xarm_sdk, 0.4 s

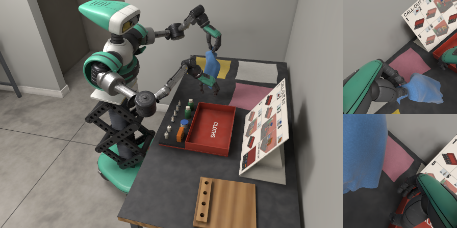R 549 8 105, 0 9 -100, 99 16 1, 47, tips 15 16 124, 21 78 125, 4 77 125, -12 78 121, -28 79 109. L 541 170 280, 0 -9 -100, -98 19 -2, 0, tips 16 -39 126, 24 -53 126, 4 -53 127, -13 -47 122, -28 -49 109. Base. Camera 722 -1254 975, -23 74 -63, 96 26 -5
right.set_servo_cartesian([549.3, 7.8, 104.9, 179.3, -4.8, 99.3])
right.set_gripper_position(412)
right.move_thumb(15.2, 15.8, 124.0)
right.move_index(21.1, 77.6, 125.4)
right.move_middle(4.2, 77.3, 125.3)
right.move_ring(-12.4, 77.5, 121.4)
right.move_little(-28.1, 79.3, 109.2)
left.set_servo_cartesian([541.2, 170.2, 280.2, -179.1, -5.0, -100.9])
left.set_gripper_position(0)
left.move_thumb(15.9, -39.5, 125.7)
left.move_index(23.5, -53.4, 126.2)
left.move_middle(3.8, -53.5, 126.9)
left.move_ring(-12.6, -46.7, 122.0)
left.move_little(-28.0, -48.7, 109.4)
base.move(0.0, 0.0, 0.0)

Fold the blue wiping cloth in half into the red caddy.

right.set_servo_cartesian([550.0, 5.6, 105.7, 179.3, -4.8, 99.2])
right.set_gripper_position(413)
right.move_thumb(15.1, 16.0, 124.0)
right.move_index(21.2, 77.4, 125.3)
right.move_middle(4.1, 77.8, 125.4)
right.move_ring(-12.3, 77.6, 121.4)
right.move_little(-28.0, 79.4, 109.1)
left.set_servo_cartesian([539.8, 162.6, 290.4, -179.1, -5.1, -100.9])
left.move_thumb(18.4, -72.9, 110.1)
left.move_index(19.4, -35.5, 118.2)
left.move_middle(4.7, -41.8, 120.9)
left.move_ring(-12.6, -46.6, 121.9)
base.move(-0.2, 0.0, 0.0)
